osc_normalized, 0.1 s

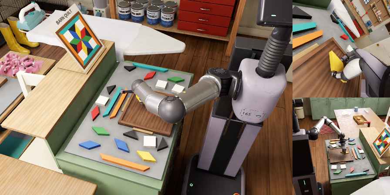R 13 -491 918, 0 0 -100, -100 3 0, 22, tips 13 15 104, 14 61 105, 5 38 53, -9 36 47. Base. Camera 870 -234 1846, -67 -19 -71, -27 96 0

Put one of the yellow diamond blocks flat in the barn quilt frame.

[-0.001, 0.000, -0.024, 0.000, 0.000, 0.000, 0.83, 0.000, 0.000, 0.000, 0.000, 0.000, 0.000, 0.000, 0.000, 0.000, 0.000, 0.000, 0.000, 0.000, 0.000, 0.000]
